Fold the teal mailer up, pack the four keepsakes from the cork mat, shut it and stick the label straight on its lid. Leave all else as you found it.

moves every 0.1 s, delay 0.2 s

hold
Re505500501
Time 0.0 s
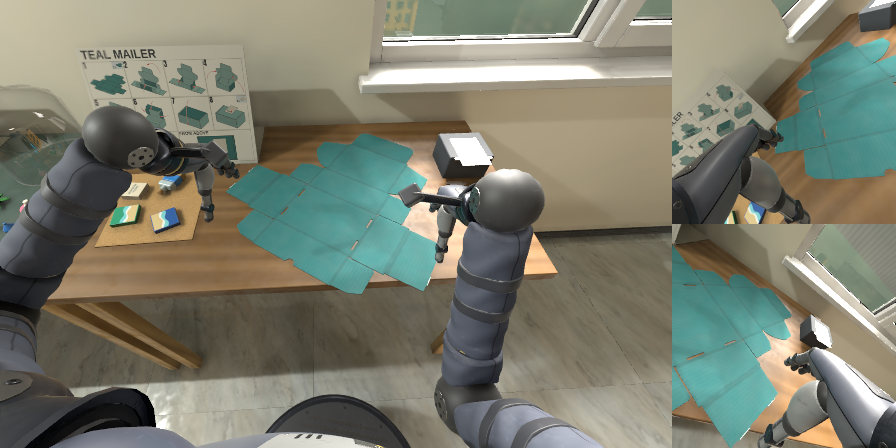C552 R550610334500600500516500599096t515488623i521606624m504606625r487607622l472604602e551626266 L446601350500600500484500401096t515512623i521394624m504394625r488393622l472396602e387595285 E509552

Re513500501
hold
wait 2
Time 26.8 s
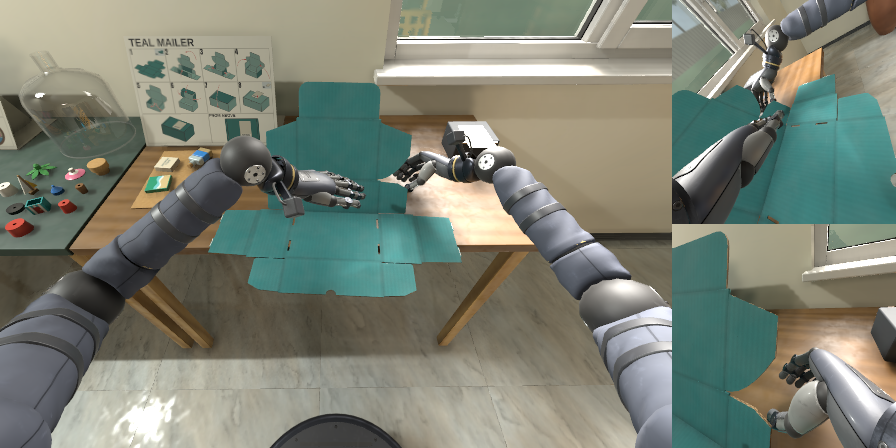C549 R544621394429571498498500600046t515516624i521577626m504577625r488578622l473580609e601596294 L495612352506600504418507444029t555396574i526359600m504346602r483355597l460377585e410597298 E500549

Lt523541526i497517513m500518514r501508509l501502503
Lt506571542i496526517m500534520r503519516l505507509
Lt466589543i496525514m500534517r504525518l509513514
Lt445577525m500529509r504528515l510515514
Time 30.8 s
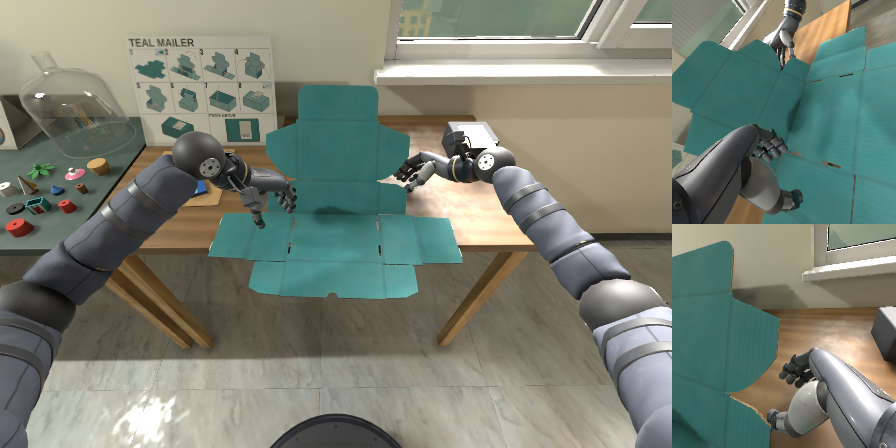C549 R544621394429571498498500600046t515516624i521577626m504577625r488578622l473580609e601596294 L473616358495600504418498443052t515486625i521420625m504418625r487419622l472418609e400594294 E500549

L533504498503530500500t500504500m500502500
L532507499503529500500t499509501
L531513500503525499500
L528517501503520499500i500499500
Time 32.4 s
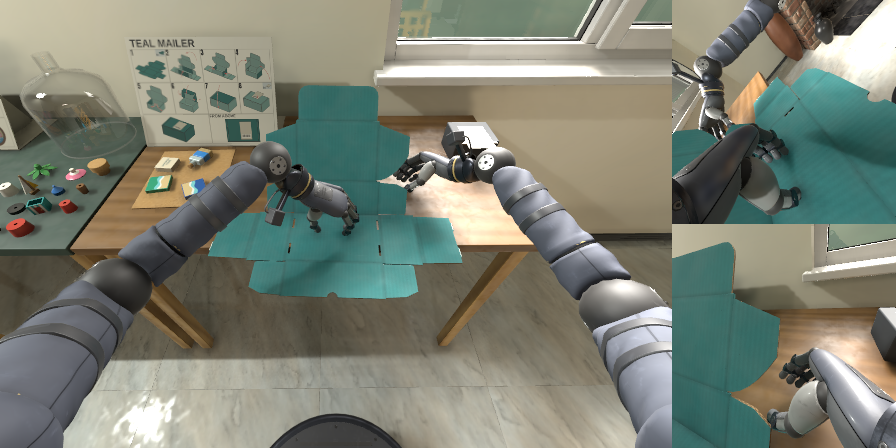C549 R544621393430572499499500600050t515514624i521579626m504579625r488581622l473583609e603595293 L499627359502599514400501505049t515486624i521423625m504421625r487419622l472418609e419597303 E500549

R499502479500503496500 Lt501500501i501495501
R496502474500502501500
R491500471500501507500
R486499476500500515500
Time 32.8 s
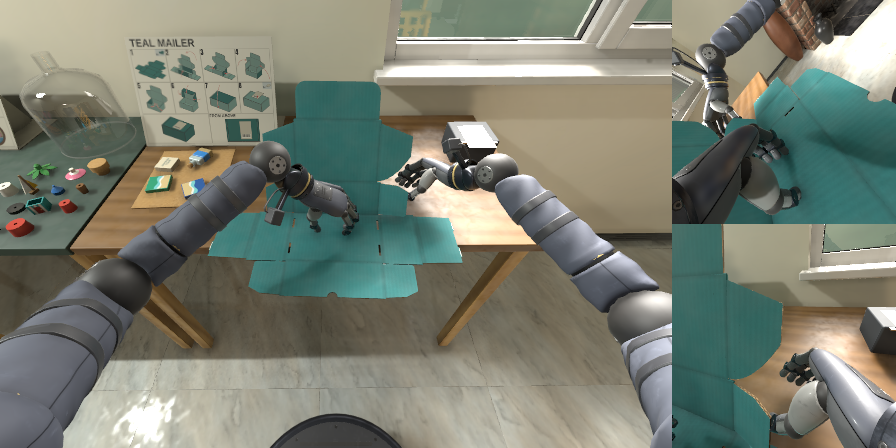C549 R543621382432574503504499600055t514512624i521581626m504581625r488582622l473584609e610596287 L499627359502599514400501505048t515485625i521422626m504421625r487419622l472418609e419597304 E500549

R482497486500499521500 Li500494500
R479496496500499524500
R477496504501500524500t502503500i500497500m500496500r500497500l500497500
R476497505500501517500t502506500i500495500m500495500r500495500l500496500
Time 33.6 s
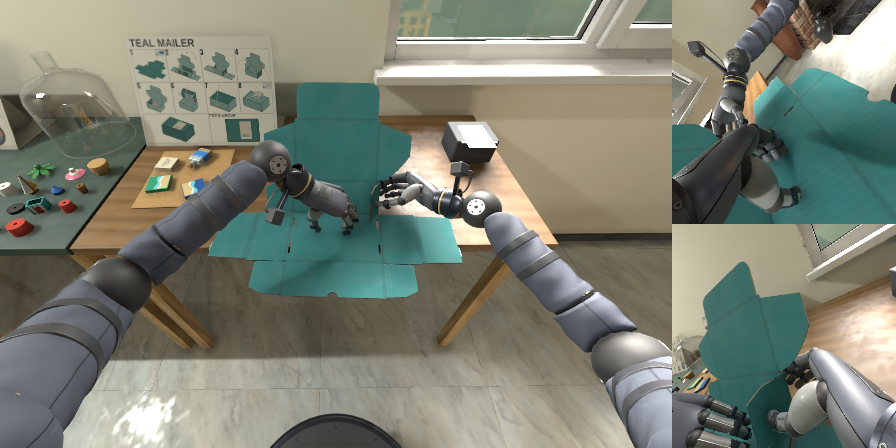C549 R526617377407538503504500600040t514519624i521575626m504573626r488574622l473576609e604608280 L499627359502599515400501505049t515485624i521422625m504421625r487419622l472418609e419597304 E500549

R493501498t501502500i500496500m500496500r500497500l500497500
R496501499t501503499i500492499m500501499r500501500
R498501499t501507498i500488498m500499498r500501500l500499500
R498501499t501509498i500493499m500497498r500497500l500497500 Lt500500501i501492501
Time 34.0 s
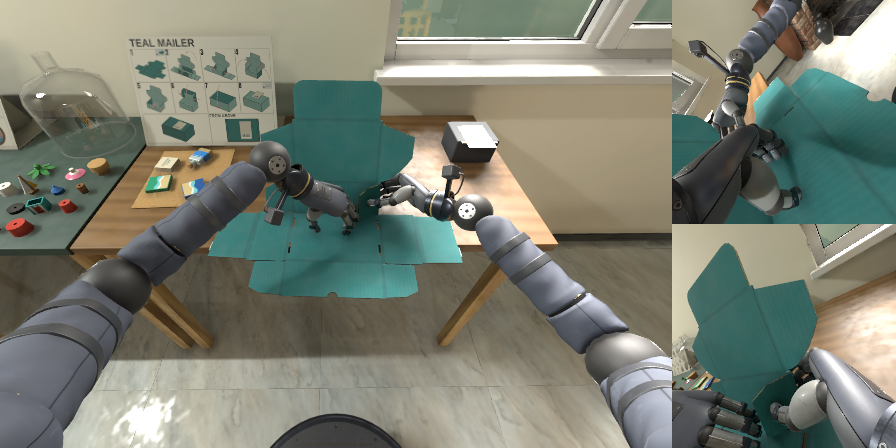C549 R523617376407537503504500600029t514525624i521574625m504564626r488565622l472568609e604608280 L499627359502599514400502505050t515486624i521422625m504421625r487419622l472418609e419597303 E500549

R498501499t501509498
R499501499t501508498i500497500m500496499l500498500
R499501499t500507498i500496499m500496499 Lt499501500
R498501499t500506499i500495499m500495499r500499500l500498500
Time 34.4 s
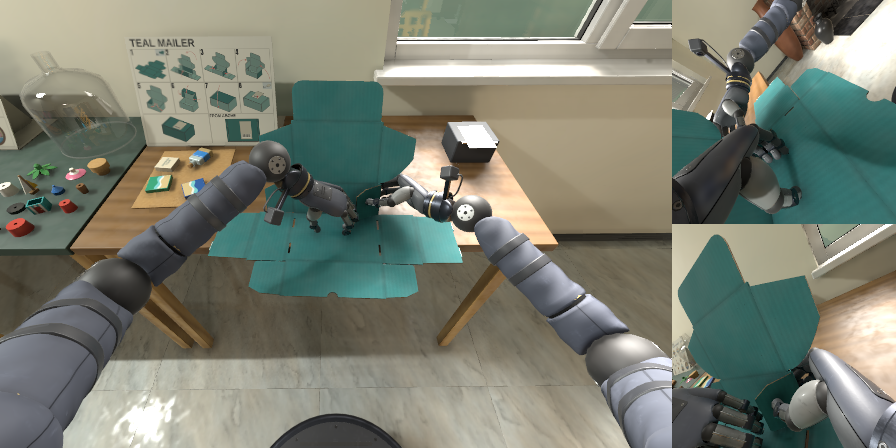C549 R522617375407538503504500600019t515532622i521568625m504563624r488562622l472565609e604608279 L499627359502599514400501505049t516485625i521421626m504421625r487419622l472418609e419597304 E500549

R498501498t500506499i500494499m500494499
R498501498t500507499m500494499r500498500l500498500
R498501499t501508498i500495499m501493498r500498500l500498500 Li501492500
R498501499t501508497i500495499m501493498r500497500l500497500
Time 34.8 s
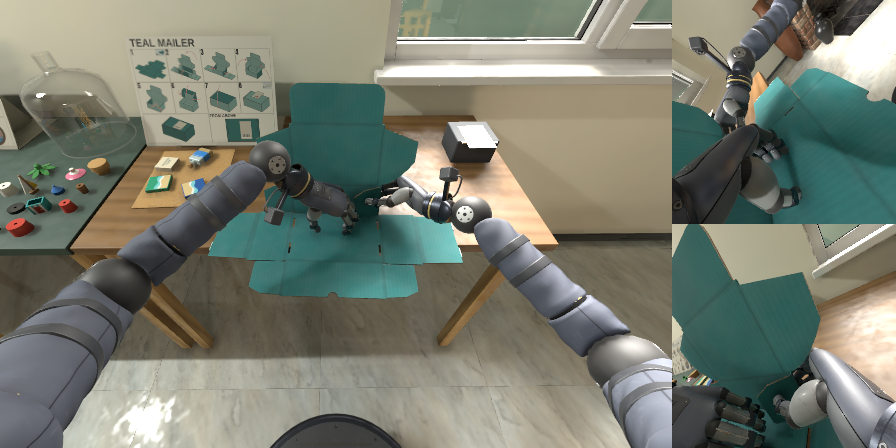C549 R521617374407538504504500600009t515538622i521563624m504560624r488561622l472563609e604609279 L499627359502599514400501505049t515485625i521421626m504421625r487419622l472418609e419597304 E500549

R498501499t501508497i500495499m501492498r500497500e503498500
R499501499t501508498i500495500l500498500
Rt501509497i500496499m500492497r500498500 Lt499502500
Rt501511497i500495499m500491497r500498500l500498500 Li501491500
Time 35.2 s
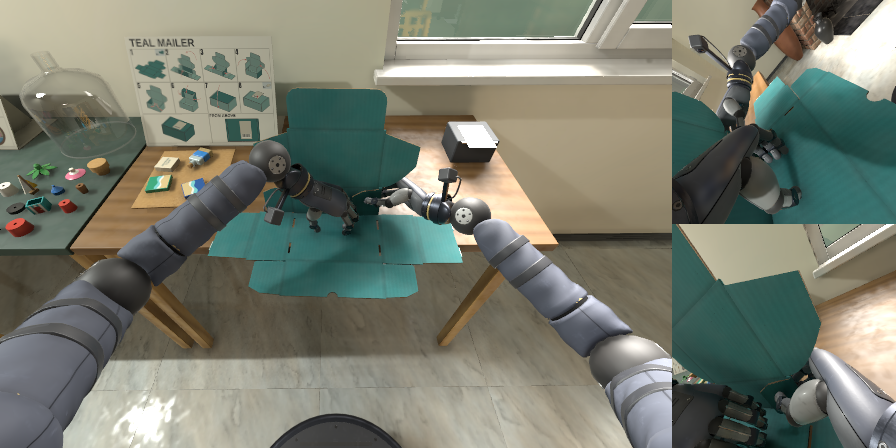C549 R521617373407538504504500600003t515540621i521559623m505558624r488558622l472560609e605608279 L499626359502599514400501505049t515485624i521421625m504421625r487419622l472418609e419597304 E500549

Rt501513495i499494498m500489496r500497499l500498500
Rt501511496i499495499m500491497r500496498
Rt500504498i500498499m500497498r500499499l500501500
Rt500499500i501501500m500501500r500501500l500502500
Rt500498500i501503500m500503500r500503500l500504500 Li500492501
Rt500497500i500504500m500503500r500504500l500505500
Rt500497500m500503500r500504500
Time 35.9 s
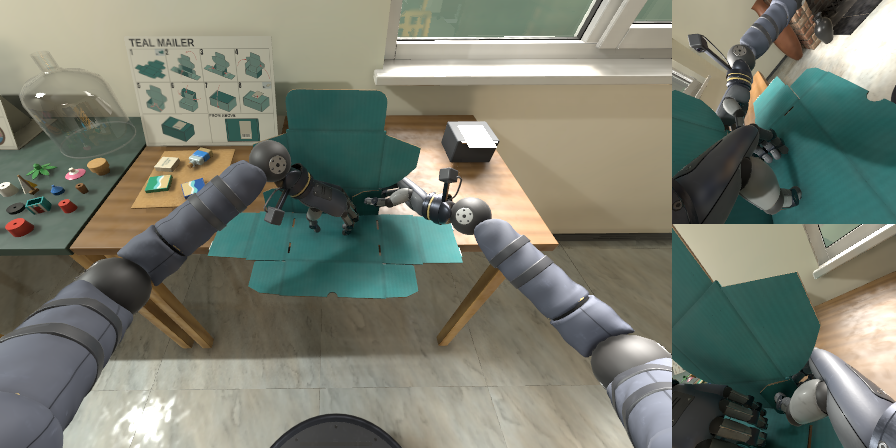C549 R521617373407538504504500600005t514539622i521560624m504558625r487558622l472559609e605608279 L499626359502599514400501505050t515485624i521421625m504421625r487419622l472418609e419597304 E500549

Ri500502500 Lt499502500
Rt501499500m501501499
Rt501499500
R503501501 Li501491501
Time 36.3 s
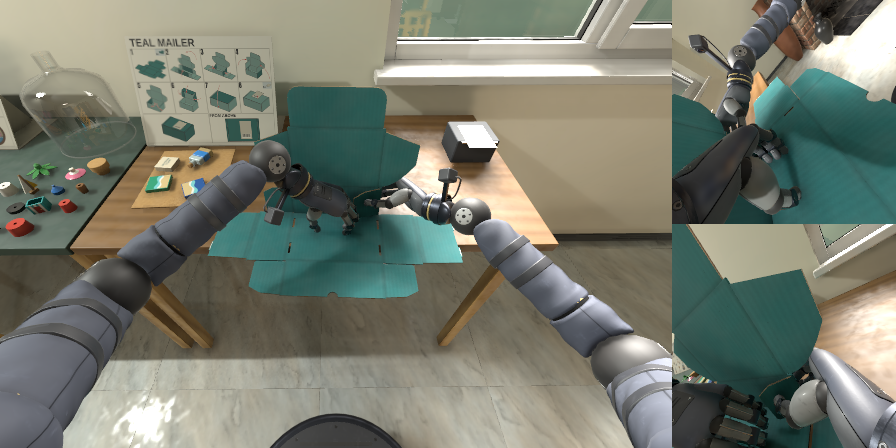C549 R521617373407538503504500600013t514536622i521564624m504563625r487562622l472564609e605608279 L499626359502599514400501505050t515486624i521421625m504421625r487419622l472418609e419597304 E500549

R506501500t501496502i500503501m499501501r500499500
R512501500t501506499i499498500m499499500
R519501500t501516495i499493498m499496499 Lt500499500i501492500
R528501498i499491498 L500508500t501499500
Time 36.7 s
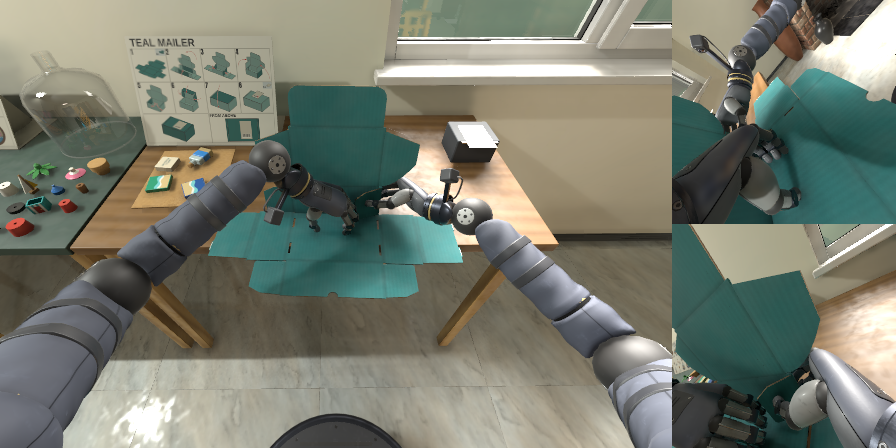C549 R522617373407538503504500600018t515532623i521567625m504564625r487562622l472564609e607608278 L499626359502599514400502505051t514487624i521420626m504421625r487419622l472418609e419597303 E500549

R534501494t500507498i500495499 L500506500
R531499483t500495502i500501500m500501500 L501499497500498501500t501499500
R525497473501499500500t499483504i500510501m500508501r500508500l500507500 L501490492500496500500t501503500i501489500m500496500r500497500l500496500
R514492468503495497500t499479504i500512501m500511501r500509500l500510500 L500480482500491498500t500512500i500486499m500487500r500488500l500488499
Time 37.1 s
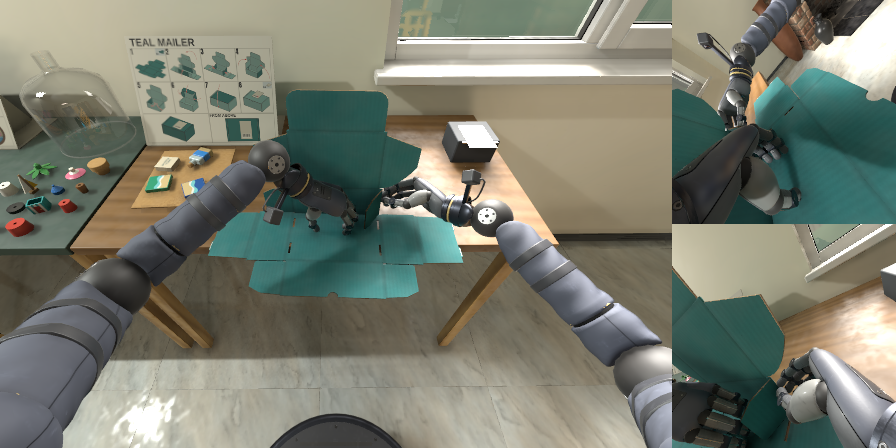C549 R534617370407538504504500600000t516547619i520560623m504560624r487562622l472564609e613606270 L499626359502599514400501505052t515487624i521418626m504421625r487419622l472418609e419597303 E500549

R504486469506490494500t499483503i500508501m500509501r500510500l501510500 L498475470499486495500t500520500i500486499m500480500r500483500l500483496
R496481478509484490500t500489502 L498480459499481493500t500522499i499486499m500479500r500481500l500483493
R492478487511480488500 L499488452499478492500t500515498m500485500l500491495
R490477493513478486500 L500498447499477491500r500492499l500494497
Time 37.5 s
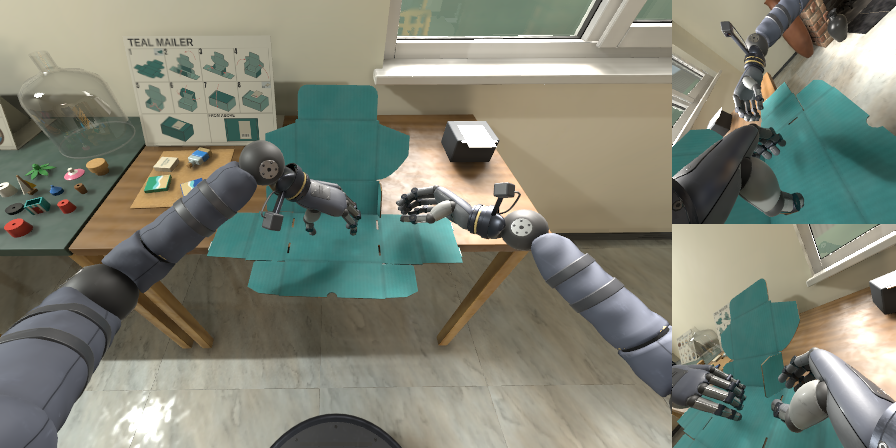C549 R539613357410544497493494600031t515525624i521572625m504571625r487571622l472574610e620601264 L499618349505599514401507489084t515501625i522400625m504405625r487406622l472403606e410599297 E500549

R487480495513477485500t500499500 L501505445499476491500r500495499
R482485497513477485500t500499500 L502510444499476491500
R477490500513477486500 L503514446499477491500
R474494502514477486500 L503516454499480492500
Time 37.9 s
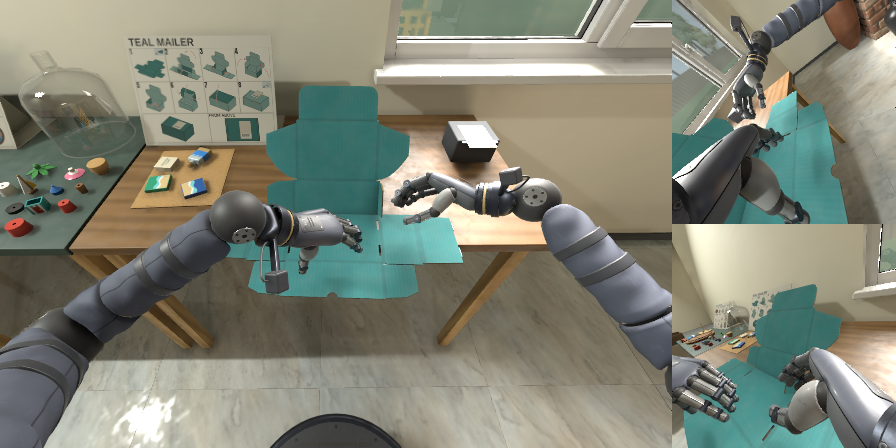C549 R535604353426564480459481589035t515522624i521572625m504572625r487573622l473575609e616598275 L499618326513598517413519455096t515512623i521394624m504394625r487394621l472397603e403610281 E500549

R472496503514477485500 L503514463499484493500
R472498503513477485500 L502510477499489496500
R472499503513477486500 L501505489500494498500
R474503503514478486500 L501502496500498500500
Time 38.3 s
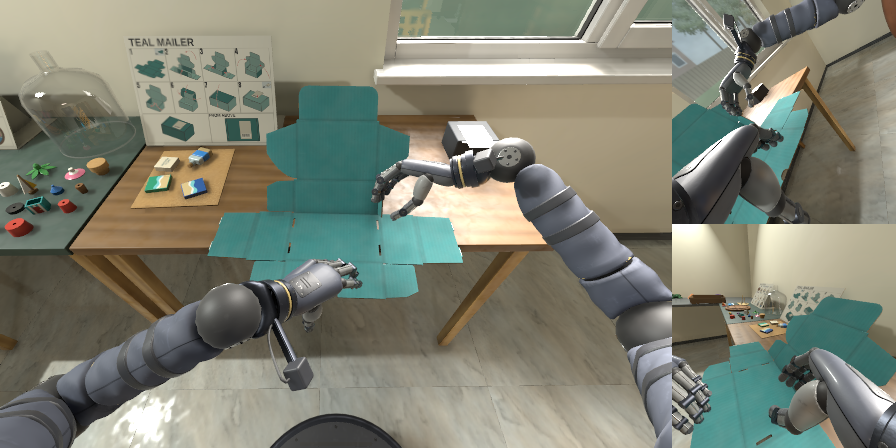C549 R524603354451582473427477564036t515521624i521572625m504572625r487573622l473575609e605594292 L500624307519596519431527433096t515512623i521394624m504394625r487393621l472396603e405621263 E500549

R476507503514478485500
R477511504514478485500
R478515505513478486500e472485522
R479522505511481489500
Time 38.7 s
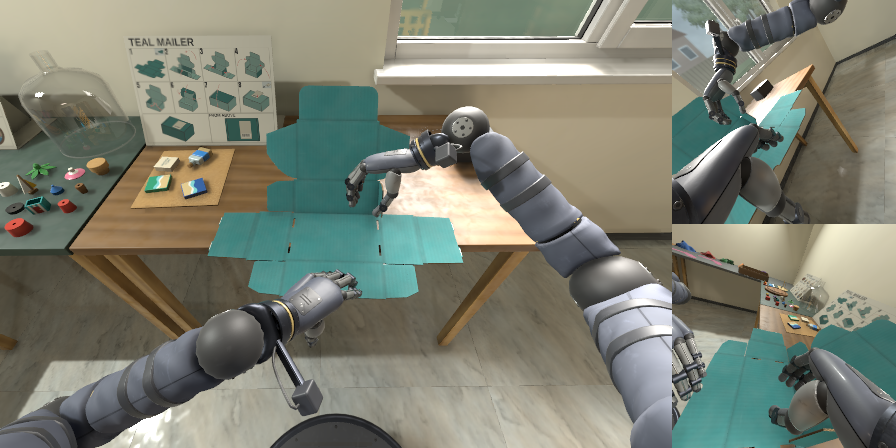C549 R513606356482596480404488527036t515521624i521572625m504572625r487573622l473575609e593588304 L501625305519596520433528431096t515512623i521394624m504394625r487393621l472396603e406622262 E500549

R480528505509486491500
R484534504505492495500 L500501500
R489536503502497498500
R495531502
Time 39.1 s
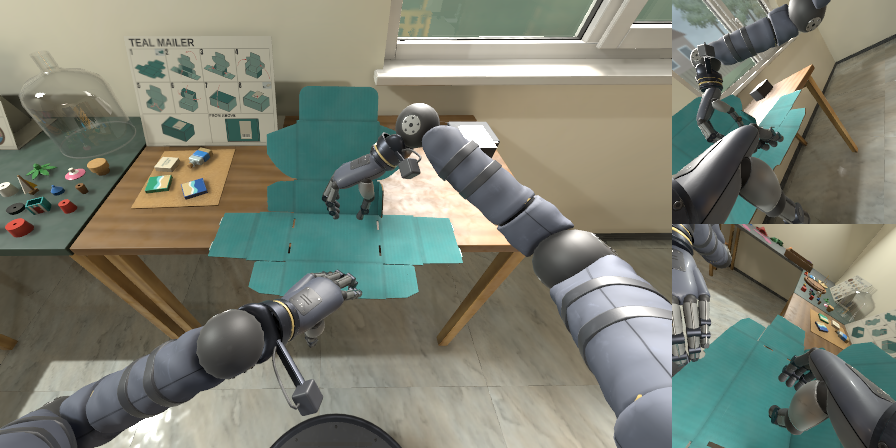C549 R506618358499600491400500504036t515521624i521572625m504572625r487573622l473575609e583587309 L501625306519596520433528431096t515512623i521394624m504394625r487393621l472396603e406622261 E500549

R498521501
R500512500
R500506500
R501506500
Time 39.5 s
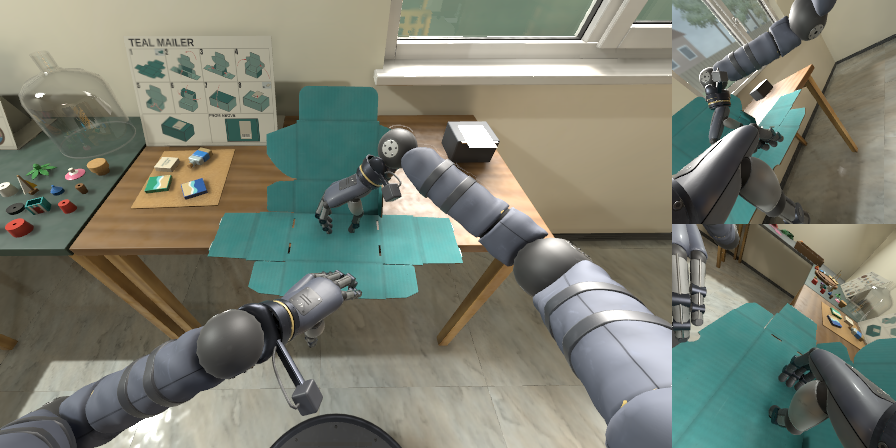C549 R504627359499600491400500503036t515521624i521572625m504571624r487573622l473575609e580591308 L501625306519596520433528431096t515512623i521394624m504394625r487393621l472396603e406622262 E500549

hold
Rm500502501
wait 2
Rm500503502 Lt505497501i500498499m500499500
Lt532478502i502487494m500491499r500497499l499499499
Rt500501500m500504502 Lt556448490i503478488m500478494r499486495l497496497
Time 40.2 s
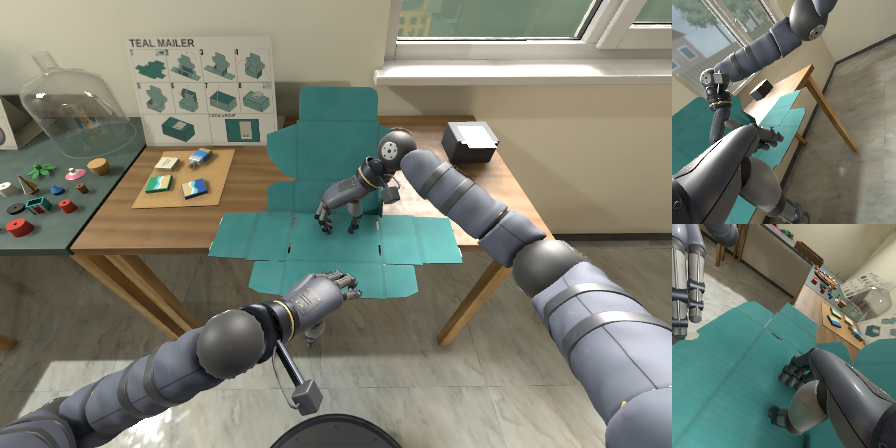C549 R504627359499600492400500503036t515521624i521572625m504571624r487573622l473575609e580591308 L501625306519596520433528431096t515512623i521394624m504394625r487393621l472396603e406622262 E500549

Lt554421470i504472481m500465485r497476488l494490493
Lt519411454i504476480m501468483r496474485l490484487
Lt485431460m501477484r497482488l491484486
Rm500505502 Li502493492m500488490r498487489
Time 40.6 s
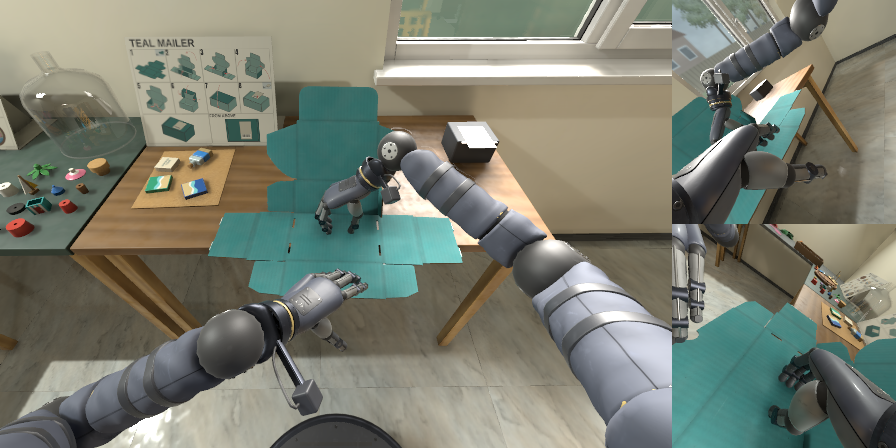C549 R504627359499600492400500503036t515521624i521572625m504571625r487573622l473575609e580591308 L501625306519596520433528431057t581434596i525365606m504359613r485370611l467389598e406622262 E500549

Li501497496m500494494r499491491l497495494
Rm499505503 Lt493496498i500498498l498498497
Rt499501500 L499511494503500496500l499498497
Rm499506503 L495528480509499490500
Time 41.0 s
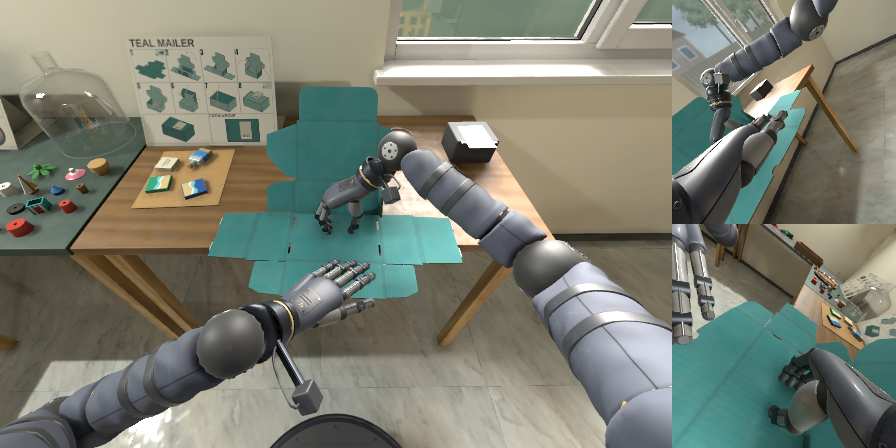C549 R504627359499600492400499504036t515521624i521572625m504571625r487573622l473575609e580591308 L501625306519596520433528431030t557397575i527357597m504347603r483357599l461379588e406622262 E500549

L493540470513499487500
L494544469515500487500
L498546476513501489500
Rm500507503 L501546485508501492500
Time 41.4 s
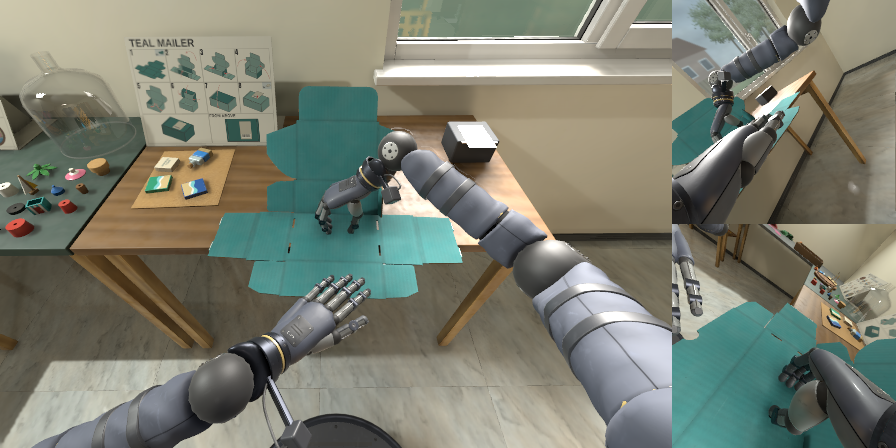C549 R504627359499600492400499503035t515522624i521572625m504571625r487573622l473575609e581591308 L499637298532589533439546435030t555396575i527356597m504347602r483355597l460377585e395619232 E500549

Rm500508503 L503538497504501496500
L502525509
Rt500499500 L501511519
L501500524
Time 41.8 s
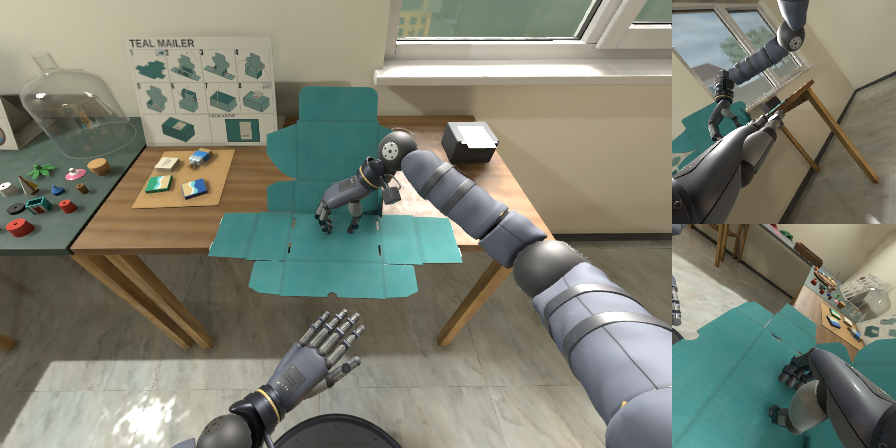C549 R504627359499600492400499503035t515522624i521572625m504571625r487573622l473575609e580591308 L500655294541581542444559442030t555396575i527356597m504347602r483355597l460377585e400619217 E500549

Rm500508503 L501489523
Rm499509503 L500481517
Rt501499500 L500474511499500501500
L499468508498500502500
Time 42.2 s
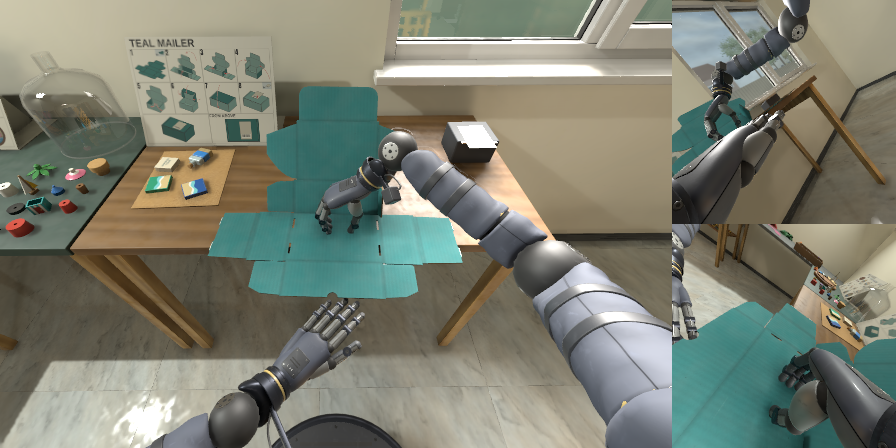C549 R504627359499600492400499503035t515522624i521572625m504571625r487573622l473575609e580591308 L501651303541581542444559442030t555396575i527356597m504347602r483356598l460377585e398621228 E500549

L499466511497500502500
Rm500510503 L498468516496500503500r498498497
L498472521496500504500m499498498
L499477526495500505500r497496495
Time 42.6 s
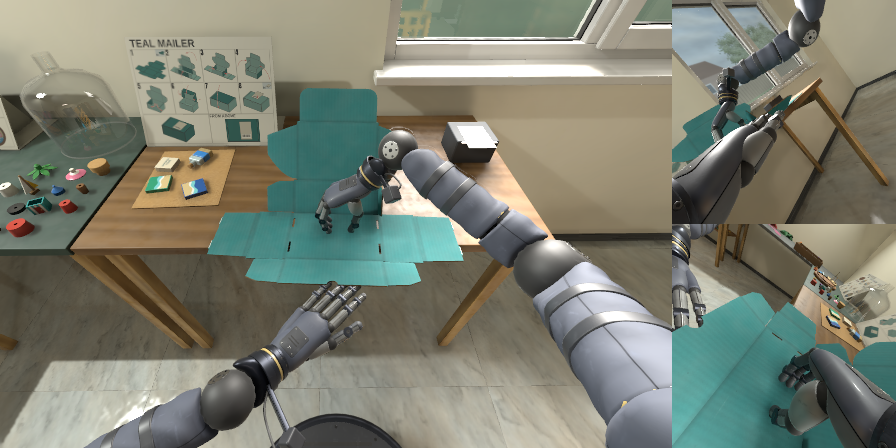C549 R504627359499600492400499503035t515522624i521572625m504572625r487573622l473575609e580591308 L500639306538584539442555440029t555396575i527356597m505348603r484358601l460377585e394618242 E500549

L499482529495500505500r497496496
Rt501499501 L499488530495500504500m500501501r496496496
L499494529496499503500r496495495
L499499527497499503500r495494493e503492526
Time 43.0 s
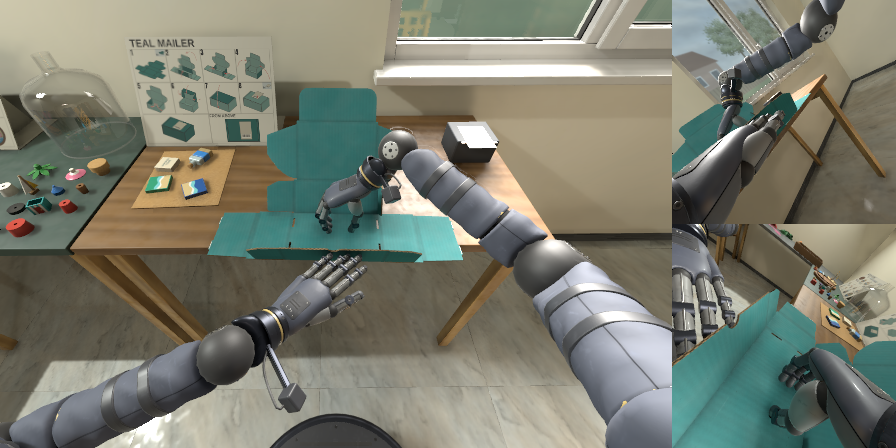C549 R504627359499600492400499504036t515521624i521572625m504572625r487573622l473575609e580591308 L499631316532589533438546437030t555396575i527356597m504346601r484358601l460377585e395615259 E500549

Rt500501500m500510503 L499503522
L499506518498499501500r495497495
L500506514r496498497
Rt500500499 L500505510r496500499
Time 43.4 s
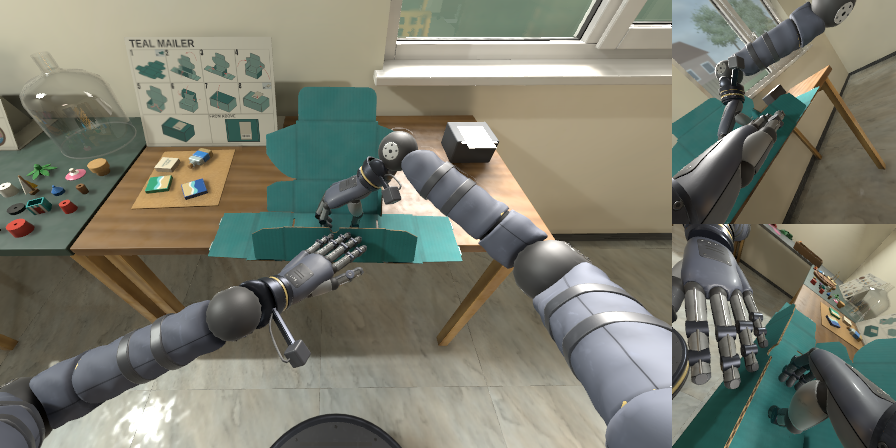C549 R504627359499600492400499504036t515521625i521572625m504572625r487573622l473575609e580591308 L499631326528591530436541435029t555396575i527356597m504347602r483353594l460377585e396613267 E500549

L499504506r497499499
Lr497500500
Lr497502503
Lr497502502
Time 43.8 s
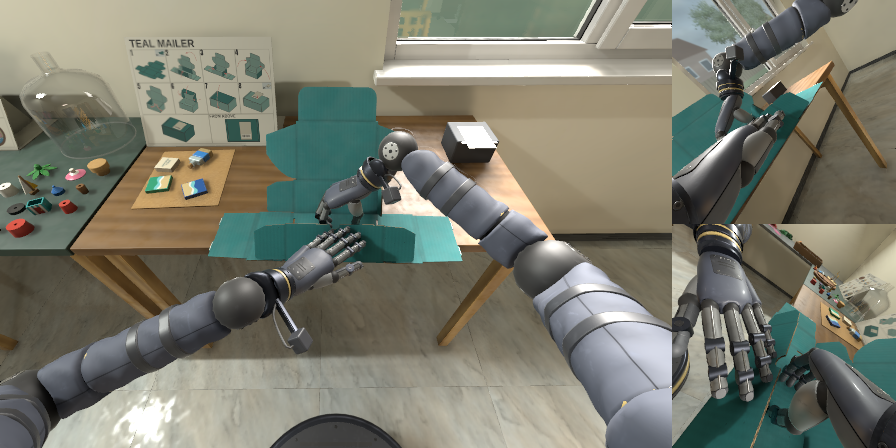C549 R504627359499600493400499504036t515521624i521572625m504572625r487573622l473575609e581591308 L499632328528591530437541434029t555396575i527356597m504347602r481351592l460377585e396613268 E500549

Lr498502502
L500501501499500500500r498502502
Lr498503504
Rm500510502
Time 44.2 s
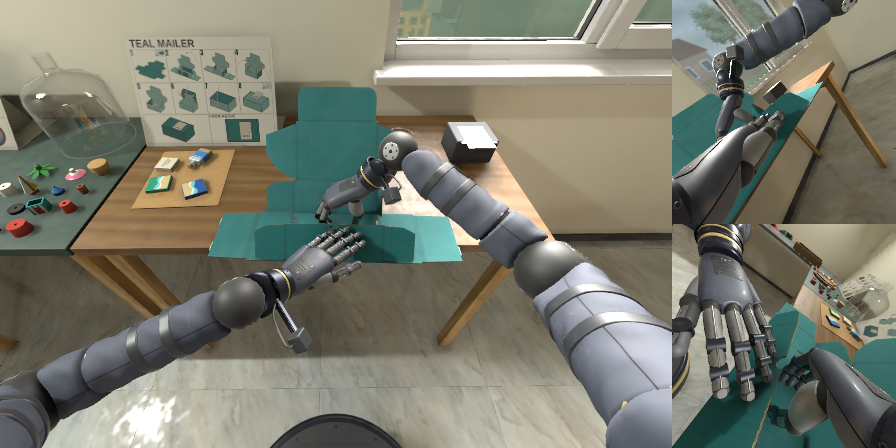C549 R504627359499600493400499504036t515521624i521572625m504572625r487573622l473575609e581591308 L499632328528591530436541435029t555396575i527356597m504347602r481352593l460377585e396613268 E500549

Lr499504505
hold
L499501500r499504505
Rt500503500i500499500m500503501 L497499497r499505505
Rt500509499i500496500m500499501 L494496492499500500500
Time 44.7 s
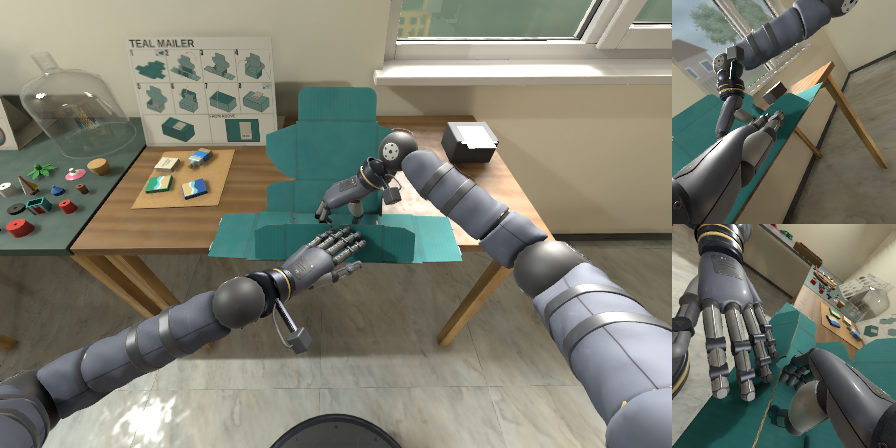C549 R504627359499600492400499504036t515521624i521572625m504573625r487573622l473575609e581592308 L499632328528591530436541435029t555396575i527356597m504347602r481353595l460377585e396613268 E500549

Rt501514498i500493499m500497500 L490492486499501500500r500504504
Rm500496500 L484490481498504501500
Rt500505499i500498499m500498500 L479492477497507502500r499503503
Rt499489502i500506501m500502502 L474496475497508503500r499502502
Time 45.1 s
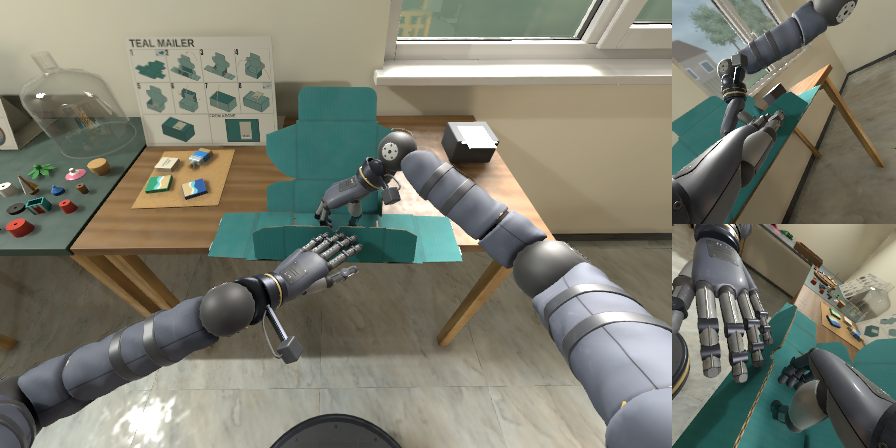C549 R504628359499600492400499504021t516533622i521566624m504570624r487573622l473575609e580592308 L495629322529592528434540436029t555396575i527356597m504347602r482357600l460377585e391609265 E500549

Rm500503502 L470501475497509503500r499501501
L467507476497510502500r500498498
Rt499491501m501504502 L466511478497510502500r501496496
Rt499491501 L472511483498508502500
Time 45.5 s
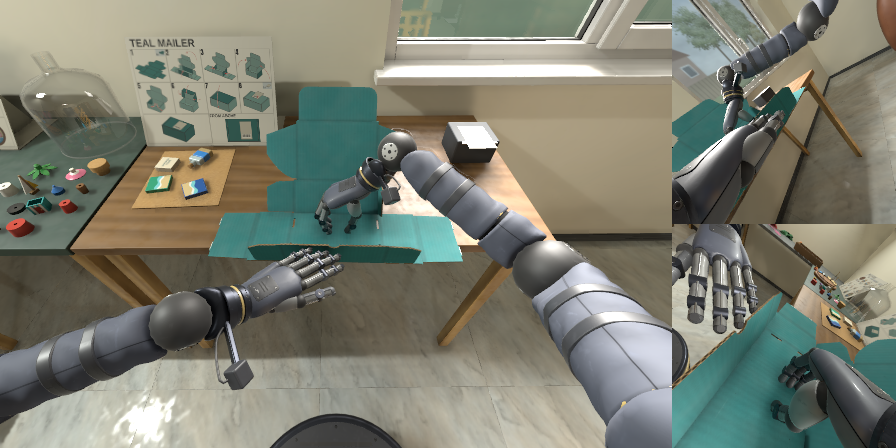C549 R504627359499600492400499504030t515527624i521572625m504570624r487573622l473575609e580591308 L480630310528594521424535446030t555396575i527356597m504347602r482358600l460377585e376593258 E500549

Rt499491501m501504503 L484507491
Rt500492501m501505503 L494503496499502501500
L498501499
hold
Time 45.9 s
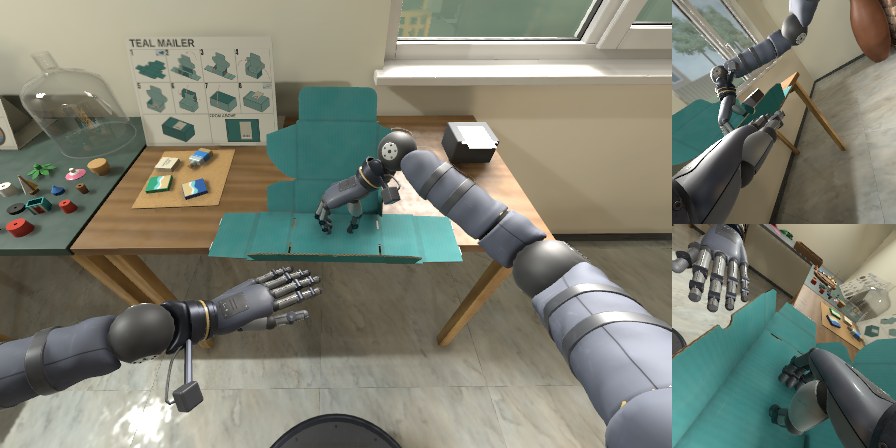C549 R504627359499600492400499504036t515520624i521572625m504571625r487573622l473575609e580591308 L474632306528594518420533450030t555396575i527356597m504347602r482355598l460377585e369582253 E500549

Rm500505502
Rt500498500
Rm500506502 Lt503501501i500502502
Rt500499500 Lt519519511i498510510m500506506r500502502
Rt500500501m500506503 Lt521547530i497518517m500517514r502511510l502503504
Rm500506503 Lt500575543i496526520m500533519r504524518l505507508
